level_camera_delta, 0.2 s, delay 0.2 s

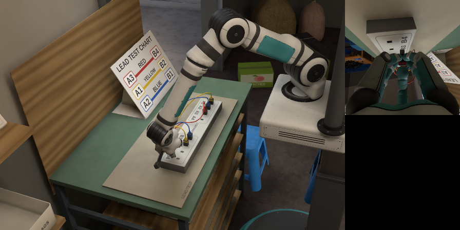R -81 1009 1203, 9 77 63, -24 -60 76, 18, tips 0 -14 147, 14 -5 147, 11 11 150, 13 -17 93, -15 -6 151. Base. Camera 1122, -4 58 81, 100 8 0

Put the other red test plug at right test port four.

R518517480507508476484t500500500i500500500m493493495r500500501l509505495 B500500500
